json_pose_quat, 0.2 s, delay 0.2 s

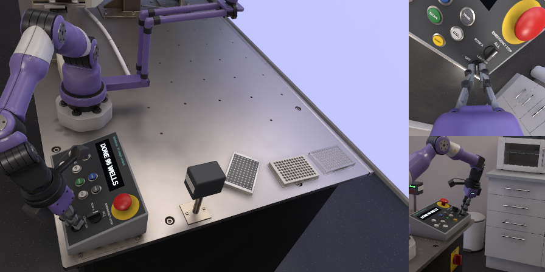R 378 -90 58, 0 29 -96, 72 66 20, 8. Camera 767 -106 662, -61 42 -67, 41 89 18
{"arm": {"position": [0.378, -0.090, 0.058], "rotation": [0.056, -0.390, -0.909, -0.136], "gripper": 0.008}}

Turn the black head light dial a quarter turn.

{"arm": {"rotation": [0.007, -0.043, -0.988, -0.148], "gripper": 0.000}}
